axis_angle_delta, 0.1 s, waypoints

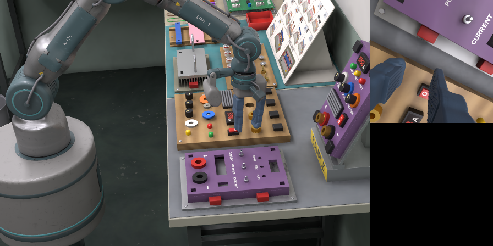R 560 -209 874, -9 0 -100, -99 9 8, 34. Base. Camera 2 -1546 1827, 24 81 -54, 94 -33 -7

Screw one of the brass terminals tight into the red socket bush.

position: 4.3 2.8 -1.7; rotation: 0.07 -0.26 0.96 2.8
base: 0.1 0.1 0.0
